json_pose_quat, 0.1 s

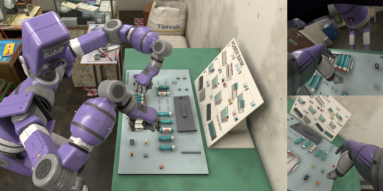R 509 -225 162, 0 -1 -100, 100 0 0, 51, tips 15 2 124, 15 92 126, 6 44 75, -10 41 66. L 498 78 69, 0 1 -100, 70 71 1, 51, tips 15 -2 124, 15 -92 126, 7 -44 74, -10 -40 66. Base. Camera 509 -857 911, -1 73 -68, 100 0 -1
{"right": {"position": [0.509, -0.225, 0.162], "rotation": [0.002, 0.707, 0.707, -0.002], "gripper": 0.051, "thumb": [0.015, 0.002, 0.124], "index": [0.015, 0.092, 0.126], "middle": [0.006, 0.044, 0.075], "ring": [-0.010, 0.041, 0.066]}, "left": {"position": [0.498, 0.078, 0.069], "rotation": [0.001, -0.379, -0.926, -0.004], "gripper": 0.051, "thumb": [0.015, -0.002, 0.124], "index": [0.015, -0.092, 0.126], "middle": [0.007, -0.044, 0.074], "ring": [-0.010, -0.040, 0.066]}, "base": [0.000, 0.000, 0.000]}

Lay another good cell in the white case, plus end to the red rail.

{"right": {"position": [0.509, -0.225, 0.161], "rotation": [0.002, 0.707, 0.707, -0.003], "thumb": [0.015, 0.002, 0.125]}, "left": {"position": [0.513, 0.091, 0.069], "rotation": [0.000, -0.208, -0.978, 0.000], "ring": [-0.010, -0.040, 0.067]}}
